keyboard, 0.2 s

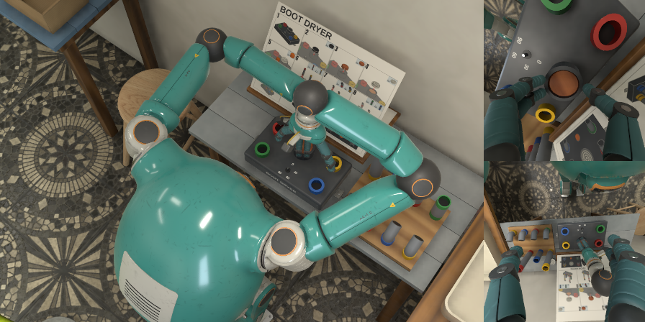R 81 1292 668, 0 100 0, -77 0 63, 126, tips 0 -75 146, 12 74 147, -12 74 147. L 96 1595 850, 1 100 -4, 14 4 99, 56, tips 0 37 145, 12 -36 146, -12 -36 147. Base. Camera 1701, -5 89 44, 100 6 0

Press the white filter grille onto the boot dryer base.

R> d4 f3 w3 q1 x5 thumb 0 7 0 index 0 -7 0 middle 0 -7 0 L> r4 w1
